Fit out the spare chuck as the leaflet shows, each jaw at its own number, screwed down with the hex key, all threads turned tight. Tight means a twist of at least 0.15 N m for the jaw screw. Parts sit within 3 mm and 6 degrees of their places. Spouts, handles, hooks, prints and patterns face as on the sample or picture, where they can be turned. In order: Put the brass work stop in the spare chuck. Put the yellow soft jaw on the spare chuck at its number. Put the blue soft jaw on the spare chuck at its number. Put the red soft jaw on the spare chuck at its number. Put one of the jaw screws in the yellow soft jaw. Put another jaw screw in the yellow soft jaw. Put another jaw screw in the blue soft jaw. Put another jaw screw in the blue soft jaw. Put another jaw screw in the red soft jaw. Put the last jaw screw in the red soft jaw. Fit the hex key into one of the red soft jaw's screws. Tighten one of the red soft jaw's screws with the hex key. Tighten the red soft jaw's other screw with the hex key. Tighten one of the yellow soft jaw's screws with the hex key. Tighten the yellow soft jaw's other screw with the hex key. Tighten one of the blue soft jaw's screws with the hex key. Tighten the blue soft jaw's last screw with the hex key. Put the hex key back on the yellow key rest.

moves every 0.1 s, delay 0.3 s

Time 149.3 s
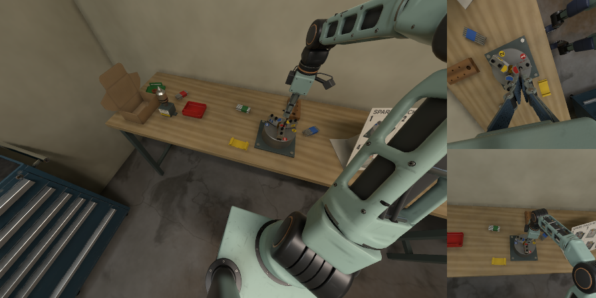C556 R568615374500600499458499409005e568512292

hold
R500502501
R500503501
R500503501
R500502500
R500502500
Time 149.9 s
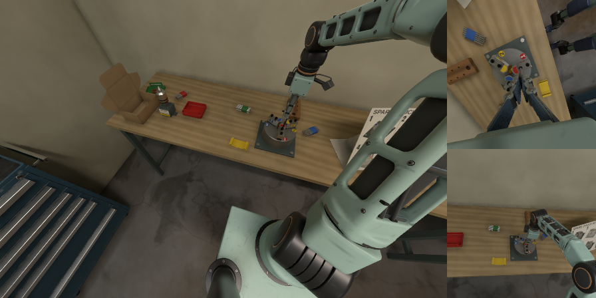C556 R568616374500600499458499409005e568512293

R500502500
R500503500
R500505500
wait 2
R500502500
R500500500
R500499500
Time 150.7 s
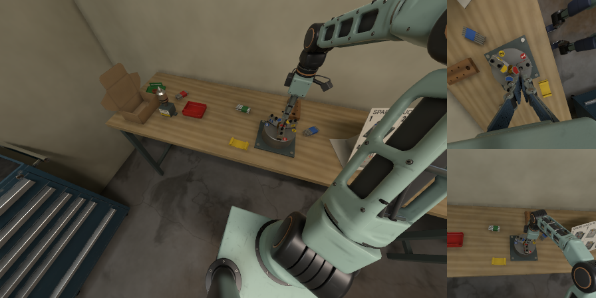C556 R568616374500600499458499409005e568513294

hold
hold
hold
hold
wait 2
R501500500
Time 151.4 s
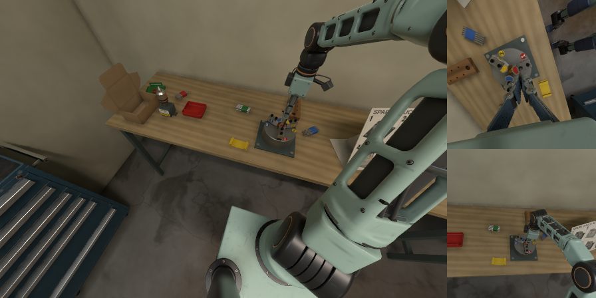C556 R568616374500600499458499409005e568513293

R501501499
hold
R500501500
R500501500
R500502500
R501503500
hold
R500501500
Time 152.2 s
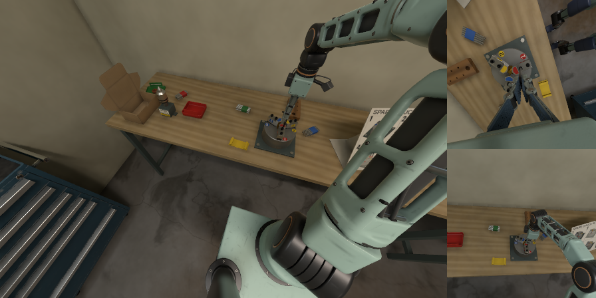C556 R568617374500600499458499409005e568513293

hold
hold
hold
R500500500500500500516
hold
hold
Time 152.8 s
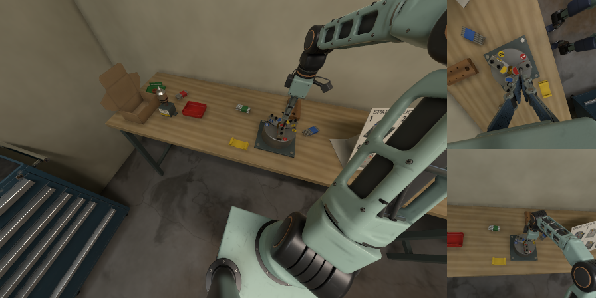C556 R568618374500600499458499409005e569513293

hold
R501500500
R507499497501500500500
R513498493
R520497489
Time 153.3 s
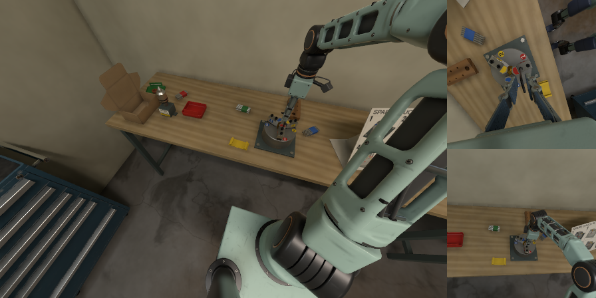C556 R568618374500600499458499409022e568513293

R523497488
R521497490
R514498492500499500478
R499499490500492500500
R487500487500486499500
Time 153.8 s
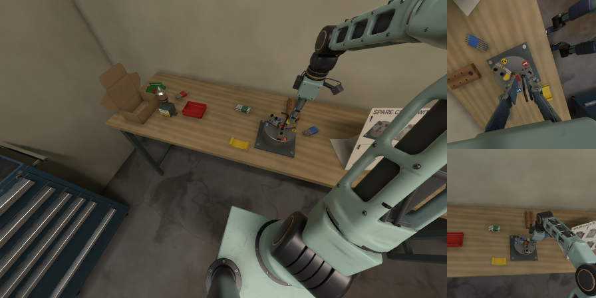C556 R576616370500600500458500409022e570511289

R476500489500483499500e494494491
R469500497500482500500
R471500510499482500500
R475500522499482500500
R488501529500482500500
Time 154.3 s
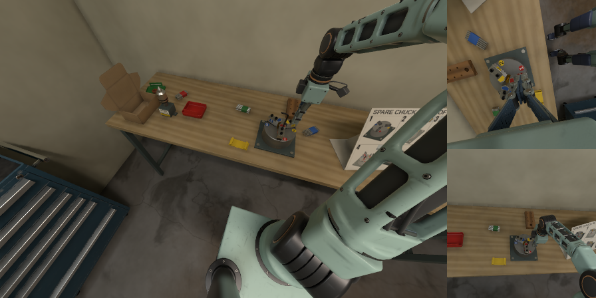C556 R574616364500600500474500403000e568508285

R501501530500482500500
R515501525500482501500
R525501517500482500500
R530500501500482500500e518507498
R528500488500482500500e516499487
